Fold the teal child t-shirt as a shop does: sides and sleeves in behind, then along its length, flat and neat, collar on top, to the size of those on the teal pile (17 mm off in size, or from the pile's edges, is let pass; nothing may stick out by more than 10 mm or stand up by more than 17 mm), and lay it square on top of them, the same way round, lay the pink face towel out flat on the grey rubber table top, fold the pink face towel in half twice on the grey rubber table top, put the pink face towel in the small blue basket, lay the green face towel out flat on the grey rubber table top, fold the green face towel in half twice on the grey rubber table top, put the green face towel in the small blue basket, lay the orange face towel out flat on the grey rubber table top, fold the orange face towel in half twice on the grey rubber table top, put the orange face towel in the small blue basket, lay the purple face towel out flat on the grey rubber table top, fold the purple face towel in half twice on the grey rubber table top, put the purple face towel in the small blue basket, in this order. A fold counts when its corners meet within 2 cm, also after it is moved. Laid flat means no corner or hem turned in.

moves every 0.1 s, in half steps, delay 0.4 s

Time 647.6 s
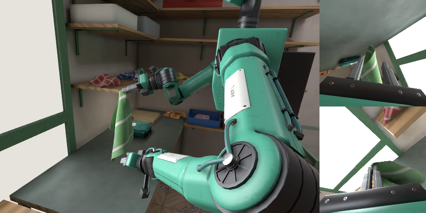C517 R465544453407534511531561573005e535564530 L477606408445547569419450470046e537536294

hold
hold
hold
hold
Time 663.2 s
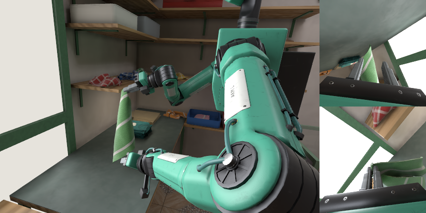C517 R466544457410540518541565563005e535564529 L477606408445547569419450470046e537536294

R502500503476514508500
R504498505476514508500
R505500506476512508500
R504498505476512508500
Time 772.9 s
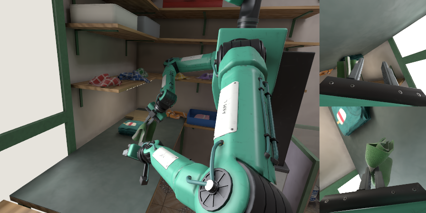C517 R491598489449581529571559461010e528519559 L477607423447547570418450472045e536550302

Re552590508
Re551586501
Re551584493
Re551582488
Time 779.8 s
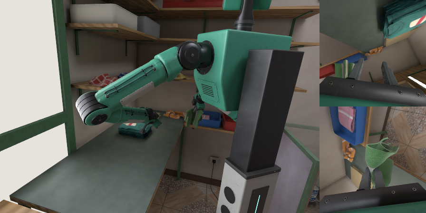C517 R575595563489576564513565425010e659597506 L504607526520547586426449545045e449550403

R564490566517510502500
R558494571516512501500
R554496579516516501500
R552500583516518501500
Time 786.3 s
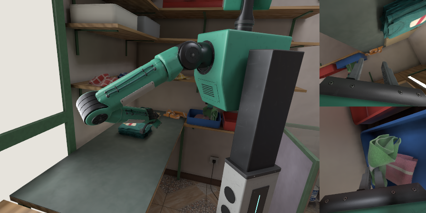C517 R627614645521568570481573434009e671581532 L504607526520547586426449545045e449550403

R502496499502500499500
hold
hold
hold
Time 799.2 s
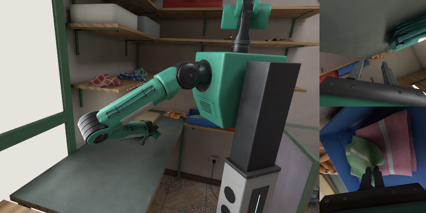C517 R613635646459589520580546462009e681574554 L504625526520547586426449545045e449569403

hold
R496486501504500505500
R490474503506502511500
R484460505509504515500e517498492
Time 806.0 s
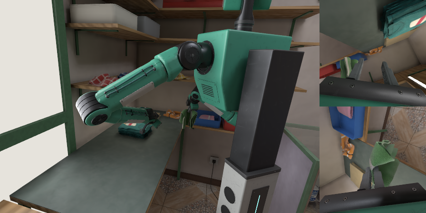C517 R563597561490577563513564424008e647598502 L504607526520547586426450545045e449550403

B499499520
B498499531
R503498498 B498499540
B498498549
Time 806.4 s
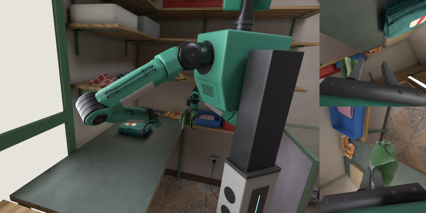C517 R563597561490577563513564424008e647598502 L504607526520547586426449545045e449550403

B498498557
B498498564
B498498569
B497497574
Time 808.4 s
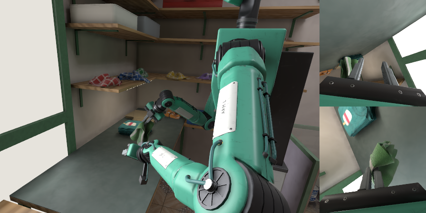C517 R486597490445577532567564462008e585598518 L476607422446547570419450471045e537550302

hold
hold
hold
hold
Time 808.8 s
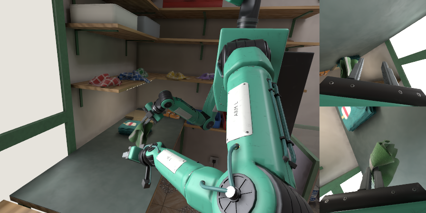C517 R485597487444577530568564464008e583598517 L477607418444547568420449469045e541550300

hold
Re493498508
Re475486542
R501498502e455472573
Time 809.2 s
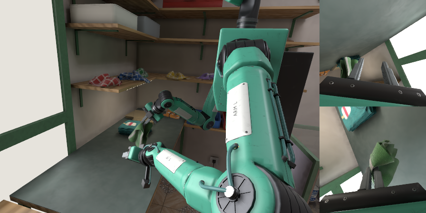C517 R485597487444577530568564464008e583598517 L477607418444547568420450469045e541550300

Re445464583
R502498503e443458580
Re444452574
Re443448567
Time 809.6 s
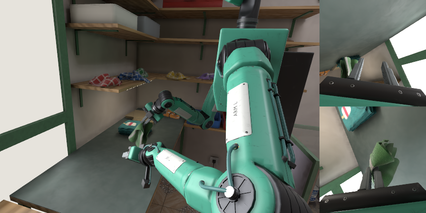C517 R485597486444577531568564464008e581597521 L477607418444547568420450469045e541550300

R501498502e444444561
Re443440557
Re444438551
Re443434544
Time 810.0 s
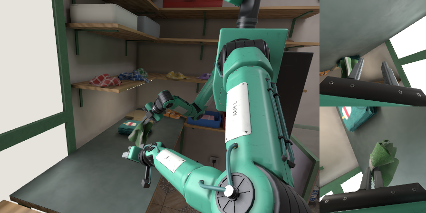C517 R485597487443577531568564465008e569588539 L477607418444547568420449469045e541550300

R503496500500500500500e444430539
Re445428533
Re445426530
R501498502e446422525
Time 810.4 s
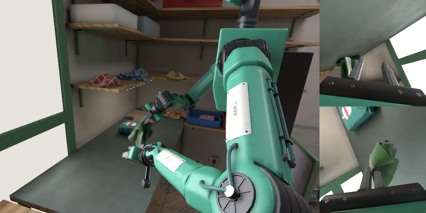C517 R485597487444577530568564465008e557576551 L477607418444547568420450469045e541550300

Re447420516
Re447418511
R503496500e448416505
Re461434502
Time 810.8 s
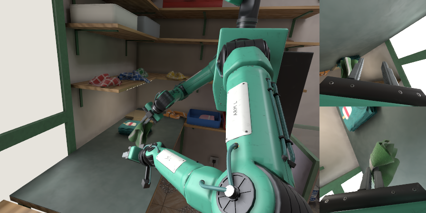C517 R485597487443577531568564465008e545560558 L477607418444547568420449469045e541550300

hold
hold
R503498500498500501500
hold
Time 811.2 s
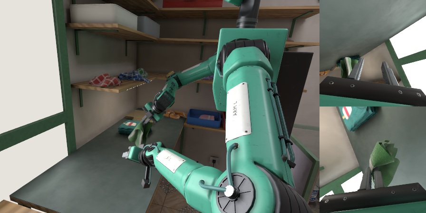C517 R485597487444577531568564465008e533542561 L477607418444547568420449469045e541550300

R501498502
hold
R505500504499504498500
R509502505498508497500
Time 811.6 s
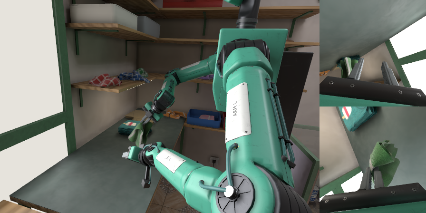C517 R485597487444577531568564465008e532539561 L477607418444547568420450469045e541550300

R513504510494514495500
R517506515489520493500e511508507
R518506516488524491500
R518506516488524491500
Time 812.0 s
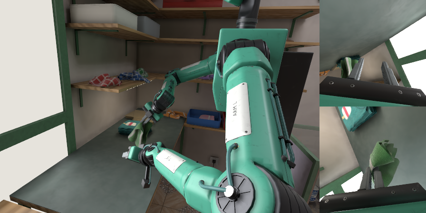C517 R485597487444577531568563463008e532539561 L477607418444547568420450469045e541550300

R518508514488524491500
R518508514487524490500
R518508514487524490500
R518508514488526491500
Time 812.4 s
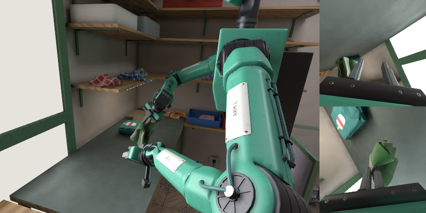C517 R488598490453582533565557450008e534541562 L477607418444547568420449469045e541550300

R518508514488526491500
R518506514488524491500
R518508514490524490500
R517508512490524490504
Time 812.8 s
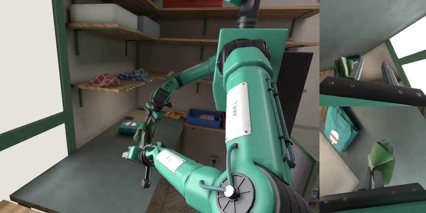C517 R491600492465588532558547434007e538545564 L477607418444547568420450469045e541550300

R517508512488524491500
R517506512488524491500
R517508512489524493500e516506511
R517508512491526495500
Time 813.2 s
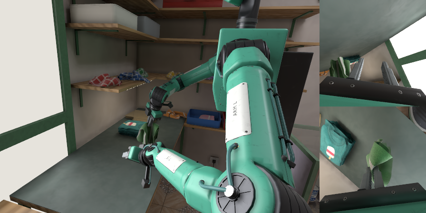C517 R494602495476592530549538422007e542548565 L477607418444547568420450469045e541550300

R516508511489526496500
R516508511492526499500
R514506512493528501500
R514506512493528501500
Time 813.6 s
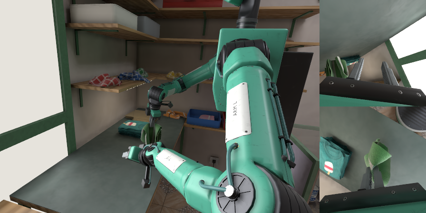C517 R498604498489596525534528410007e545551567 L477607418444547568420449469045e541550300

R514508512493528501500
R514508512496526501500
R514508512496526501500
R513508510493528501500
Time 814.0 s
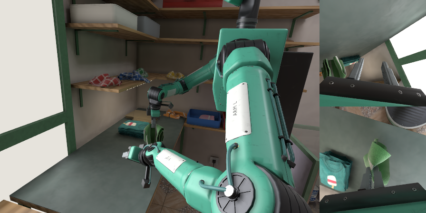C517 R501606500496598520515521403007e550554569 L477607418444547568420449469045e541550300

R513508510493528501500
R513508510493528501500
R512508509494524499500
R508504507496518501500
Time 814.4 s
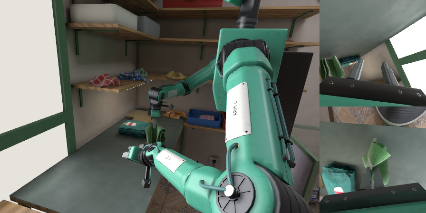C517 R503608502499599517495517402007e555556571 L477607418444547568420449469045e541550300

R505502504498510501500
hold
hold
hold
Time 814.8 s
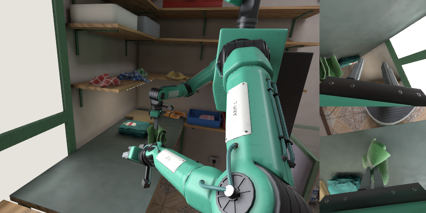C517 R505610504503599511476512404007e560559572 L477607418444547568420449469045e541550300

hold
hold
hold
hold
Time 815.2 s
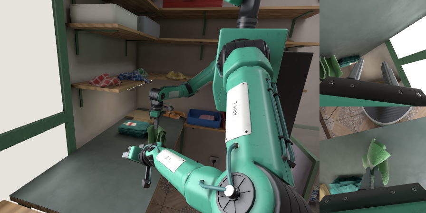C517 R506611505503599511472511405007e561560573 L477607418444547568420449469045e541550300

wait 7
R501506492
R497514480502500499500
R493518468506500498500
R489518460506500498500e463512463
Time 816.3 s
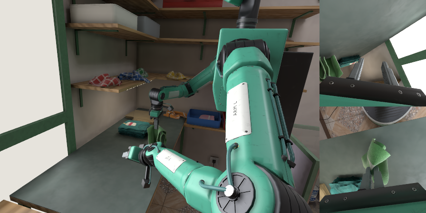C517 R506611505503599511472511405007e561560573 L477607418444547568420449469045e541550300

R487512454507500499500e460510458
R489508453507500499500e459512454
R489506450506500498500e460512452
R488506451506500498500e454500454
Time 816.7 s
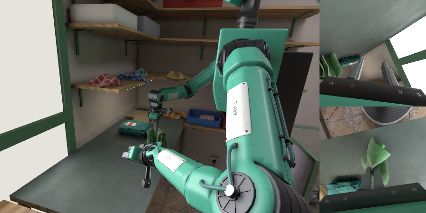C517 R505614501504599513472513405007e558562568 L477607419444547568420449469045e541550300

R487508454507500499500e450488458
R488512456507502499500e456492456
R488518456506502498500
R490520457506500498500
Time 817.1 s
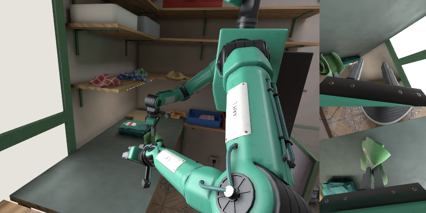C517 R502616490505598518472518406007e550564559 L477607418444547568420449469045e541550300

R491524456508500497500
R490524457509500498500
R489524460509500498500
R491526462509500498500
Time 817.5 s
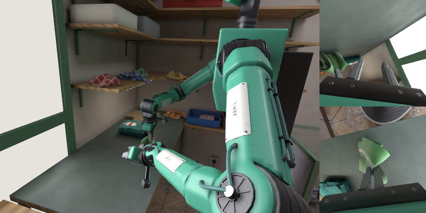C517 R498619480507597523472524407007e540563549 L477607418444547568420450469045e541550300

R492528463509500498500
R492528463509500498500
R492530463509500498500
R491530466509500498500
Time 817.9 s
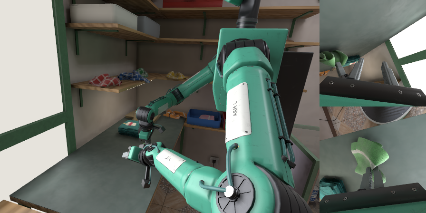C517 R496624471509595528473530409007e535566536 L477607418444547568420450469045e541550300

R495524474509498498500
R496516482507498499500
R499506493503500500500
hold
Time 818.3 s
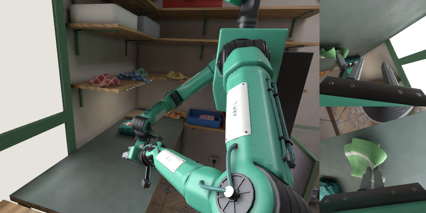C517 R493631463511593535473537411007e532568523 L477607418444547568420449469045e541550300

hold
hold
hold
R500508497502500499500e494496489
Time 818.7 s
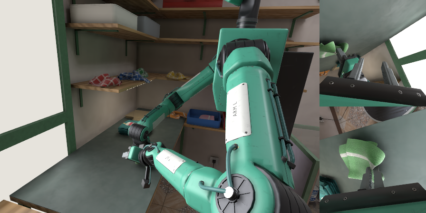C517 R492636457512591541474542413007e531568515 L477607418444547568420450469045e541550300

R501516494502500499510e495496484
R498516491498500501508
R499514488494500502512
R499508488490500503500
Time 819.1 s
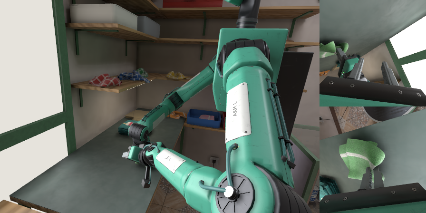C517 R492636458512591540474542413007e531568516 L477607418444547568420450469045e541550300

R497504487484500505513
R499502488482500506500
R499498488484500505500
R498480484485500504500
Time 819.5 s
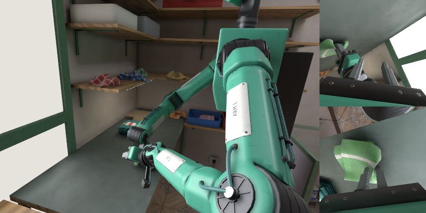C517 R491639455512591539474541413027e531569513 L477607418444547568420450469045e541550300

R496462482488500504500
R503454488491500507500
R509452495490498510497
R521452504487498513500
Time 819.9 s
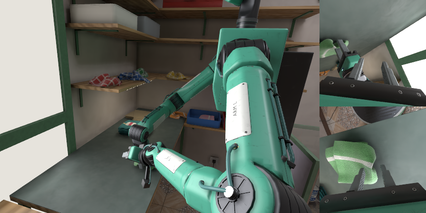C517 R490640452508596528473529408040e532570516 L477607418444547568420449469045e541550300

R530454509487498513500e512498551
R531464511490498510500e510496543
R526474510495500506500
R515486506
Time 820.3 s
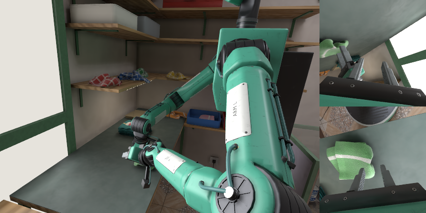C517 R490632449504598521472521406039e533569521 L477607418444547568420450469045e541550300

hold
R503498500500500500500
hold
L502498503
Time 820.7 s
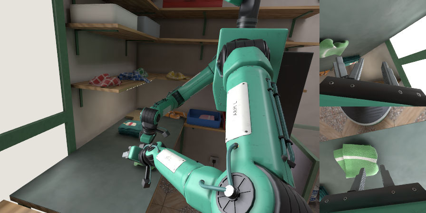C517 R496623452495599512472511405037e536569531 L477606419444547568420449469045e541550300

R502500503498500501500 L501498507494506499500
R504500505 L499500511489512499500
R505500506497500502500 L495502514482516499500
R505498506 L495502516479520499500
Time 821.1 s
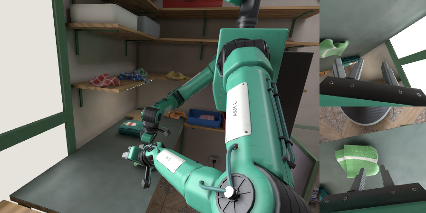C517 R497623451495599512472511405037e536569531 L477607418444547568420450469045e541550300

R508498507496500501500 L496502518476524498500
R509498505496500501500 L496502518475524497497
R508500507497500502500 L496502518475524497500
R506500508497500502500 L498502517476524498500
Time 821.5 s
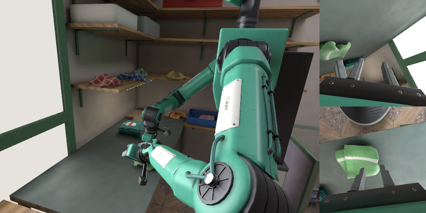C517 R497623452494599511472509405037e537569532 L476607420449553568417448479045e532546301

R509500508497500502500 L498500517476522498500
R509498508495500504497 L498500520476522498500
R509498508494500502497 L498502520478524497500
R507500509496500501500 L499502518476524496500
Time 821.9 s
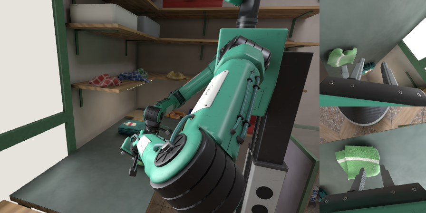C517 R498623453493599508472506404037e538570535 L475608424462566565415448503042e518539305

R509500508497500502500 L499502518475522497500
R510500510497500502500 L499502518476522498500
R510500510497500502500 L500500520476524498500
R510498510496500501500 L500500520476524498497
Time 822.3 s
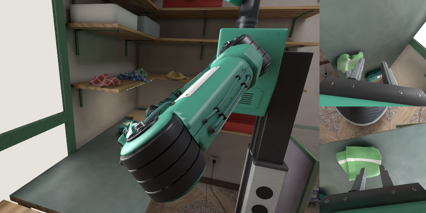C517 R500623455492600505471502404034e541570538 L474609427474577558417452527042e507536311

R510500510496500501500 L499500518476522498500
R509500511497500502500 L501500517476522498500
R510500510495500504500 L500500520478524497500
R510500510494500502500 L500500520482526496500
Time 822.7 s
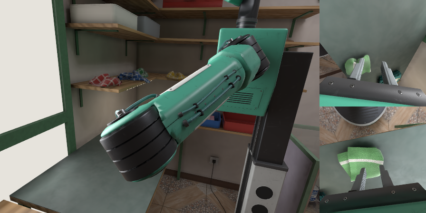C517 R501623457490599503472500404034e543571541 L473610431483586548422459547042e497535319

R510500510492500503500 L500502520485528497500
R510500510491500505500 L502502519486528495500
R511500511491500505500 L502504519486530495500
R510500510491500505500 L500506520488530497500
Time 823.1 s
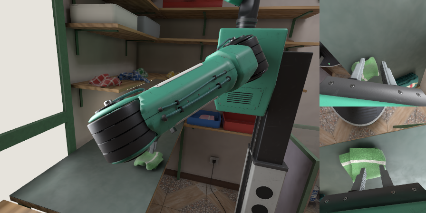C517 R503623459489599499472496404034e546571545 L473610435493595532433472569039e489535329

R510500510492500503500 L500508520488530497500
R511500511492500503497 L500510520488530494497
R511500511491500505500 L502510522488530494500
R511502511491500505500 L503510523488530497500
